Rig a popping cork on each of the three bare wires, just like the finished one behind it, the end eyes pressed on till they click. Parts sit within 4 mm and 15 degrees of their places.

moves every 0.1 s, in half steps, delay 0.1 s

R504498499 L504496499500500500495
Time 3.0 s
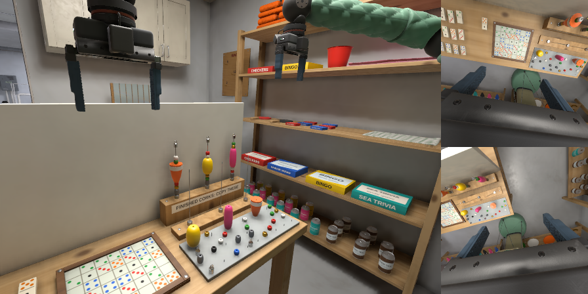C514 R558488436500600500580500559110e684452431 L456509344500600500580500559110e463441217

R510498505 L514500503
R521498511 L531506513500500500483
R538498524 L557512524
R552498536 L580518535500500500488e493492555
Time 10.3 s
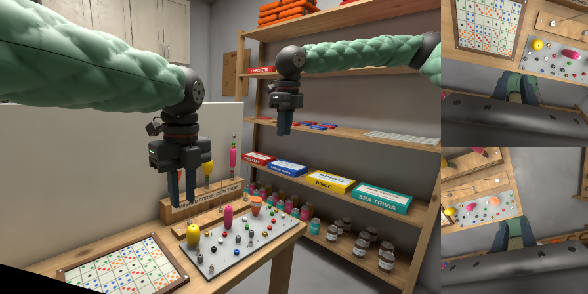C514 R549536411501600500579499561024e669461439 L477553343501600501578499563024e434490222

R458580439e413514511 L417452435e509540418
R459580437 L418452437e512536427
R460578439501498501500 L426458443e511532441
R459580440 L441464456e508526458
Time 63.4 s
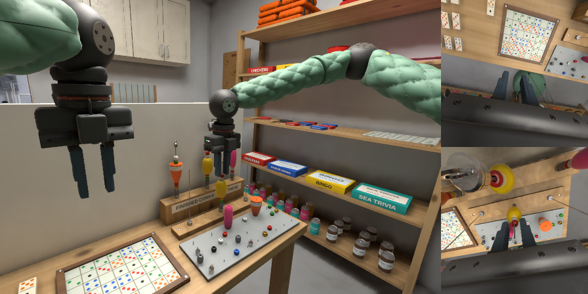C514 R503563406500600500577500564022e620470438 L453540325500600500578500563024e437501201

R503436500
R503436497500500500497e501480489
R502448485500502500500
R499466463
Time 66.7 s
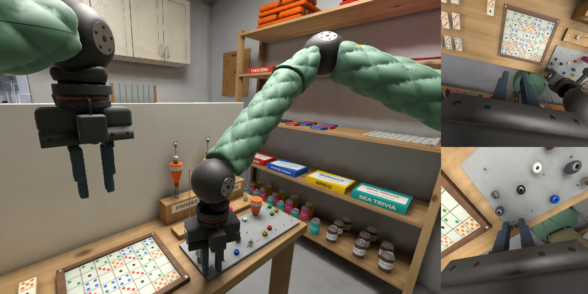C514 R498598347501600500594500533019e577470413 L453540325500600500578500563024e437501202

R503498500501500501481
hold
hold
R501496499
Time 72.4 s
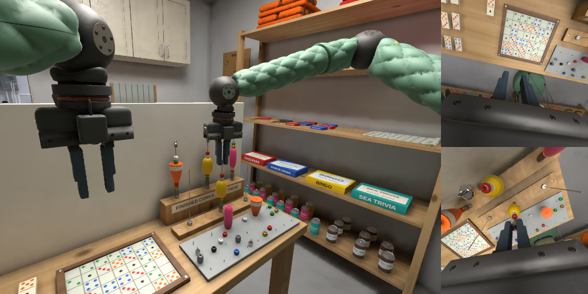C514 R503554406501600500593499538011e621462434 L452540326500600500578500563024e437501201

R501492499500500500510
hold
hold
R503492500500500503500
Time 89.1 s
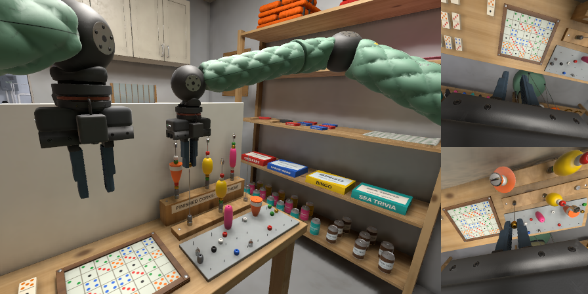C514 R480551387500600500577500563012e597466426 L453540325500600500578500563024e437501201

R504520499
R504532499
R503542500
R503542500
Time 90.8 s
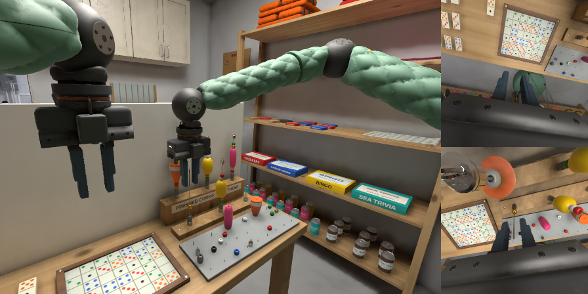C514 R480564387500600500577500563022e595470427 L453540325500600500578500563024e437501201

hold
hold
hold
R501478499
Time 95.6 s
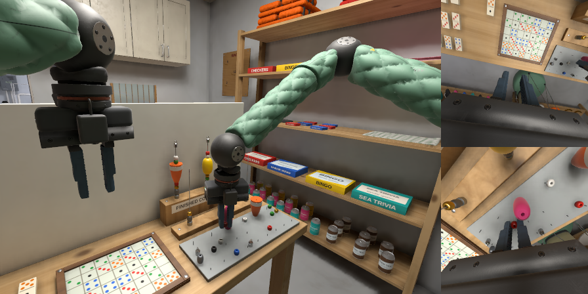C514 R506586377500600500597500525012e603465429 L453540325500600500578500563024e437501201

R490390507500484500500e524474497
R480394510500474500500e514484498
R464394514500470500500e502492496
R453404516500470500500e486502494
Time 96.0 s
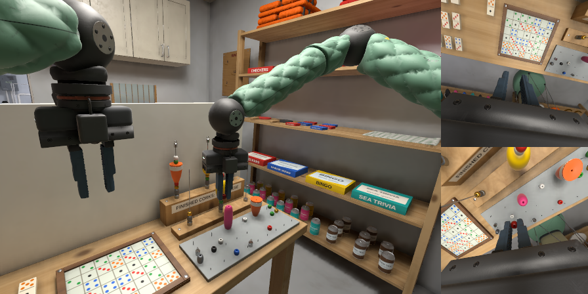C514 R501561379500600500591500541012e609459428 L453540325500600500578500563024e437501201

R441414521500470500500e471510492
R434426525500470500500e461514490
R434444525500474500500e452520489
R441464521501480501500e451524491
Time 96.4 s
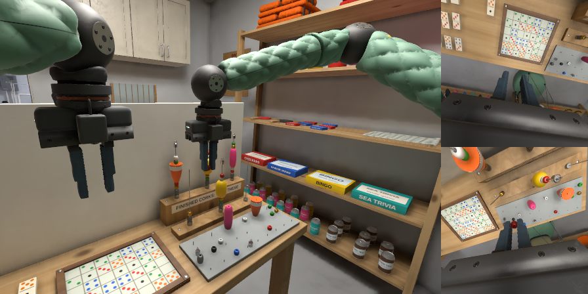C514 R489547383501600500582500557012e604460426 L453540325500600500578500563024e437501201

R452484519501486501500e455526492
R468500513e462524494
R484510506e472520496
R497512503
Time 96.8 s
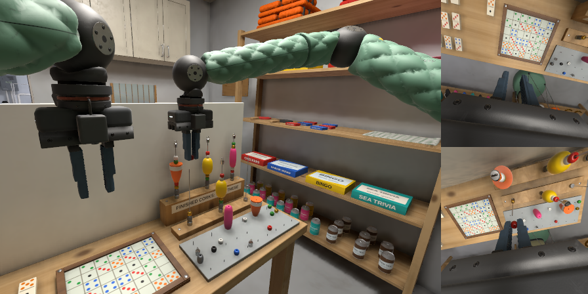C514 R480545387501600500577500563012e598463425 L453540325500600500578500563024e437501201

R503508500
hold
hold
R503510497
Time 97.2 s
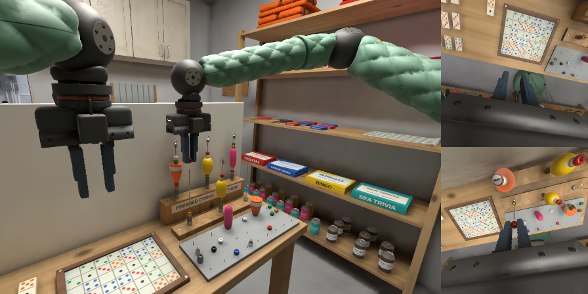C514 R480547387500600500578500563012e598463425 L453540325500600500578500563024e437501201

R503522497
R501524499
R503518500
R503516500
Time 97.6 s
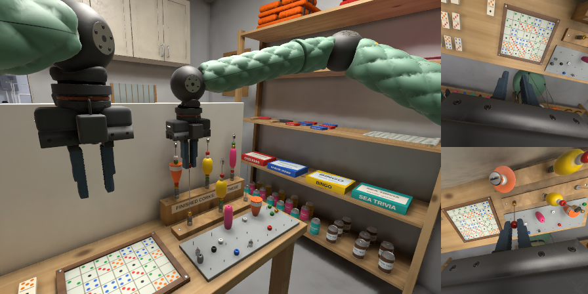C514 R480552387500600500578500563012e597466426 L453540325500600500578500563024e437501201

R504520499
R501532499e480524502
R501544499e477526502
R503542500e479528503
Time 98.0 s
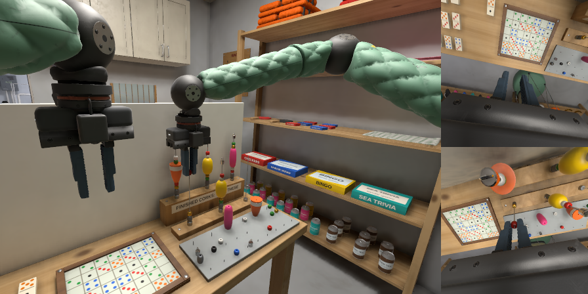C514 R480559387500600500578500563012e595468426 L453540325500600500578500563024e437501201

R504534499e481526503
R504518499
hold
hold
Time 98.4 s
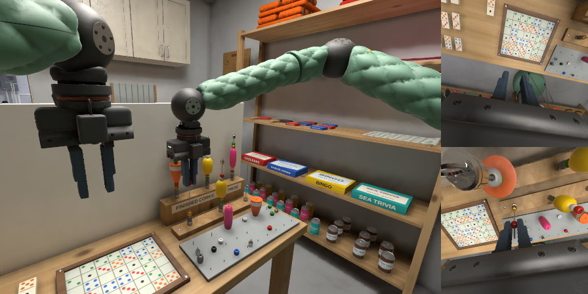C514 R480564387500600500578500563012e594470427 L453540325500600500578500563024e437501201

hold
hold
R503496500500500500510
hold
hold
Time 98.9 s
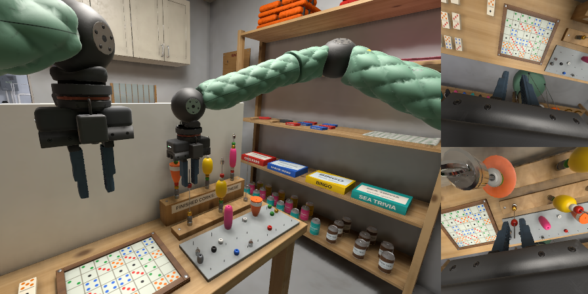C514 R480564387500600500578500563022e594470427 L453540325500600500578500563024e437501201

hold
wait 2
R503478500
R503456500
R503434500e500484492
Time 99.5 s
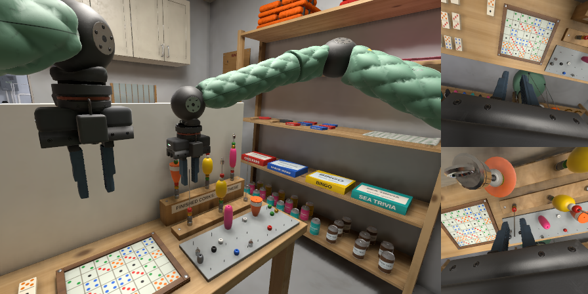C514 R480560387500600500578500563022e595469427 L453540325500600500578500563024e437501201

R504428499499500501529e503478489
R515434502e512482495
R531446510
R560458521
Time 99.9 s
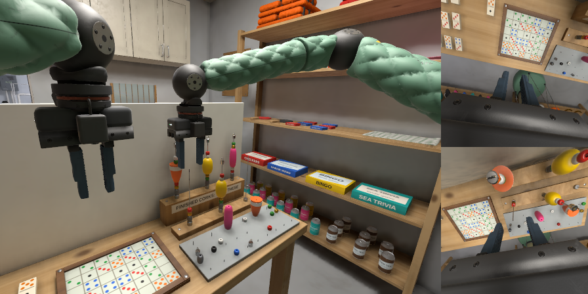C514 R482547388500600500578500563051e601463426 L453540325500600500578500563024e437501201

R586466530e568488527
R603480536e583490532
R609494536e588498534
R610514538e586512538
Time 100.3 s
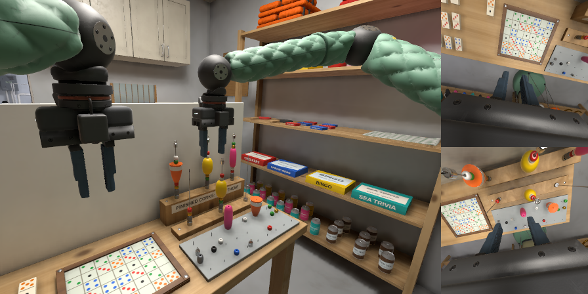C514 R501543395499600500578501563051e620460432 L453540325500600500578500563024e437501201

R606528536e583518535
R600546533
R592560530
R578576526e547540531
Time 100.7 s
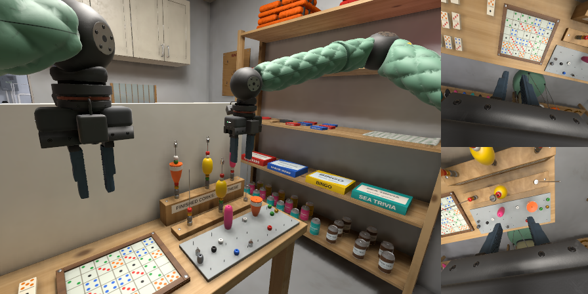C514 R521552401499600500578501563051e638464439 L453540325500600500578500563024e437501201

R563586521e530542527
R542586513e506542522
R528582507e493542520
R515564505
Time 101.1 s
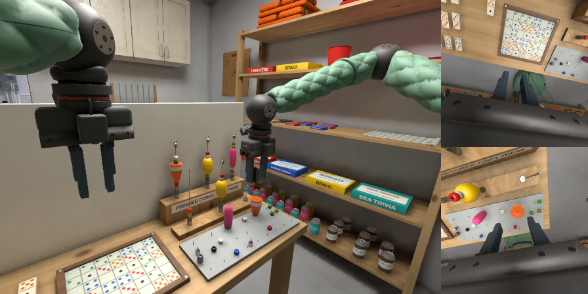C514 R531570405500600500578500563051e643471444 L453540325500600500578500563024e437501201

R510550502
R506534500
R504522499
R501510499
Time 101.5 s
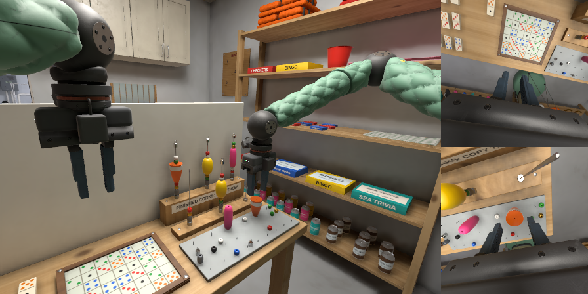C514 R532579405500600500578500563051e642475446 L453540325500600500578500563024e437501201

hold
hold
R503496500
R503498500
R504512502
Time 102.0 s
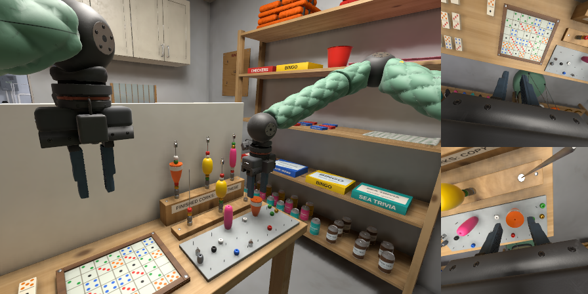C514 R532579405500600500578500563051e642476446 L453540325500600500578500563024e437501201

R504526502
R504534502e480518505
R503534500
R501526499
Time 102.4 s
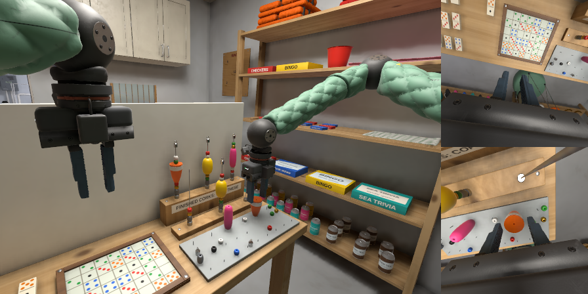C514 R532586406500600500578500563051e640478447 L453540325500600500578500563024e437501201

R503518497
hold
hold
R503496500
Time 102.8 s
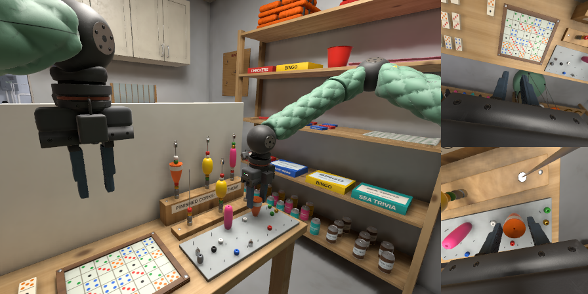C514 R532588405500600500578500563051e639479447 L453540325500600500578500563024e437501201

R503498500500500500497
hold
R501498499500500500497
hold
R503496500500498500497
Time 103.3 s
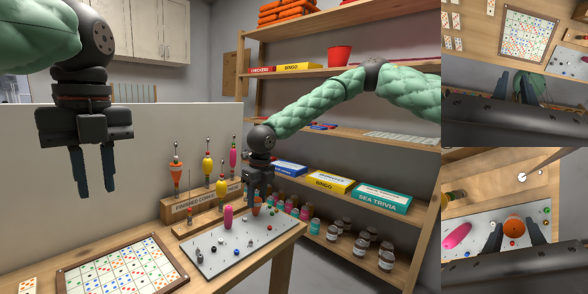C514 R532588405500600500578500563045e639479447 L453540325500600500578500563024e437501201

hold
R503498500501500501497
hold
R501498499500500500497
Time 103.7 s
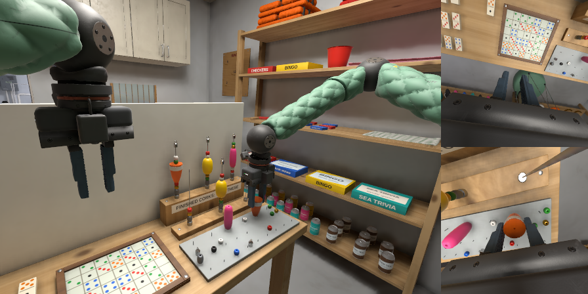C514 R532588405500600500577500563040e639479447 L453540325500600500578500563024e437501201

hold
hold
hold
R503482500
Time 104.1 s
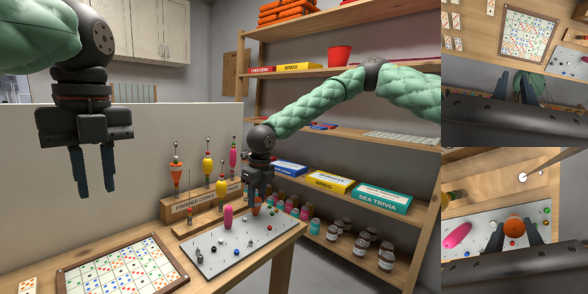C514 R532588405500600500577500564039e639479447 L453540325500600500578500563024e437501201

R503462500
R501438499e509476492
R500420497e508470488
R493398495e511462485
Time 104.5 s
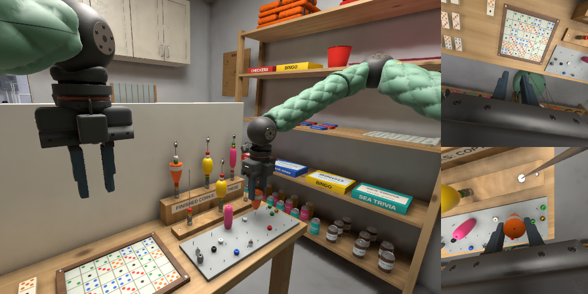C514 R532578405500600500577500564039e642474445 L453540325500600500578500563024e437501201

R487388495e504460480
R478386490e491458478
R469390487e480462478
R458394484e466466477
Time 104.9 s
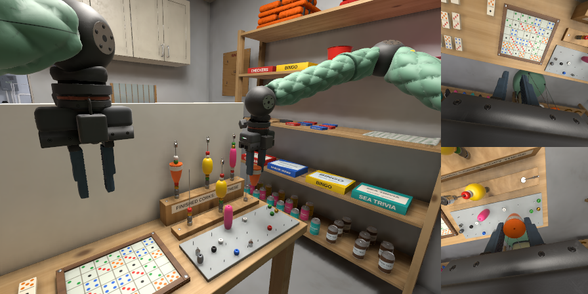C514 R527555403500600500577500564039e643464441 L453540325500600500578500563024e437501201

R447400481e452468474
R435406476e435468470
R426418472e425474468
R415430469e410480466
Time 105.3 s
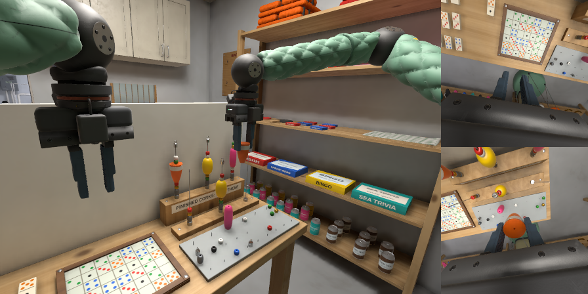C514 R514536399500600500577500564039e633457434 L453540325500600500578500563024e437501201

R407444466e400490464
R400462464e391498464
R400478464e390508462
R411496468e397516467
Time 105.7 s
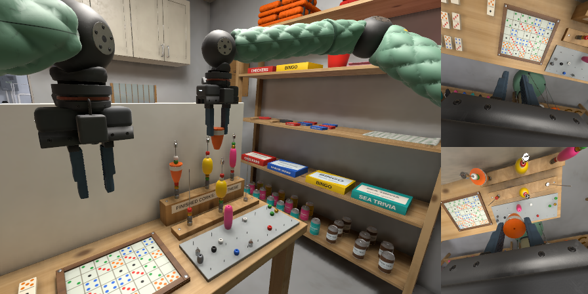C514 R493528392501600500577500564039e614454427 L452540325500600500578500563024e437501201

R422510471e408522470
R447520481
R468528486
R486526494
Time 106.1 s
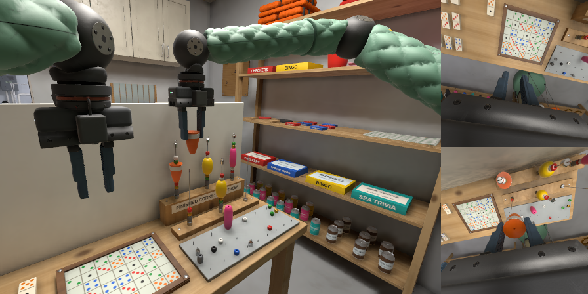C514 R480532387501600500577500564039e601457422 L453540325500600500578500563024e437501202

R499518499
R504508499
hold
hold
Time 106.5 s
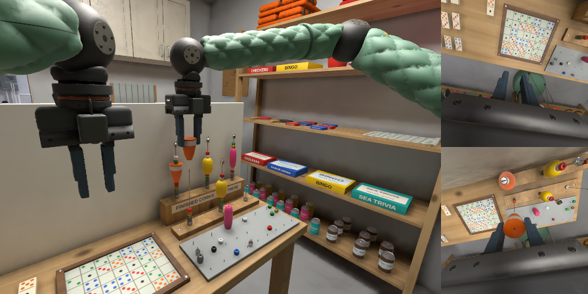C514 R480535387500600500577500564039e600458423 L453540325500600500578500563024e437501201

hold
R503512503
R503526503
R503532503e480520502
